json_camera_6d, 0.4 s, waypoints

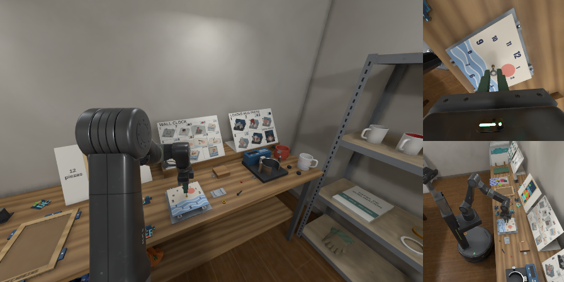R -130 244 754, 0 90 44, -4 -44 90, 15. Base. Camera 633, 0 -90 -44
{"arm": {"position": [-0.130, 0.244, 0.754], "rotation": [-0.999, 0.019, -0.033, -0.038, -0.442, 0.896], "gripper": 0.015}, "base": [0.000, 0.000, 0.000]}

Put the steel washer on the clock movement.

{"arm": {"position": [-0.130, 0.264, 0.762], "rotation": [-0.999, 0.018, -0.032, -0.037, -0.441, 0.897], "gripper": 0.010}, "base": [0.000, 0.000, 0.000]}
